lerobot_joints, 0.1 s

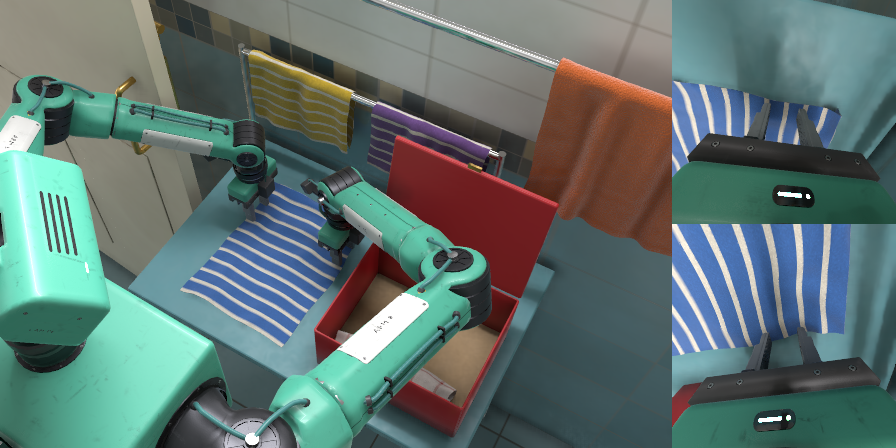R joints 78 13 -109 74 -96 66 -25, 626 -29 22, 1 0 -100, 100 -1 1, 39. L joints 75 33 -103 83 79 -68 -36, 625 189 20, 0 0 -100, 100 0 0, 39. Torso joints 689. Base. Camera -87 -480 1328, 48 31 -82, 53 -85 -1
{"right_j1.pos": 78.5, "right_j2.pos": 13.4, "right_j3.pos": -109.1, "right_j4.pos": 74.3, "right_j5.pos": -96.2, "right_j6.pos": 65.8, "right_j7.pos": -25.2, "right_grip.pos": 35, "left_j1.pos": 75.2, "left_j2.pos": 32.9, "left_j3.pos": -103.4, "left_j4.pos": 83.0, "left_j5.pos": 79.4, "left_j6.pos": -67.6, "left_j7.pos": -36.2, "left_grip.pos": 36, "t1.pos": 689.3, "forward.pos": 0.0, "left.pos": 0.0, "turn_left.pos": 0.0}

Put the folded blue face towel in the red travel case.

{"right_j1.pos": 78.2, "right_j2.pos": 13.4, "right_j3.pos": -108.9, "right_j4.pos": 73.9, "right_j5.pos": -95.7, "right_j6.pos": 65.9, "right_j7.pos": -26.3, "right_grip.pos": 35, "left_j1.pos": 75.1, "left_j2.pos": 33.0, "left_j3.pos": -103.4, "left_j4.pos": 82.9, "left_j5.pos": 79.4, "left_j6.pos": -67.5, "left_j7.pos": -36.3, "left_grip.pos": 36, "t1.pos": 689.3, "forward.pos": 0.0, "left.pos": 0.0, "turn_left.pos": 0.0}
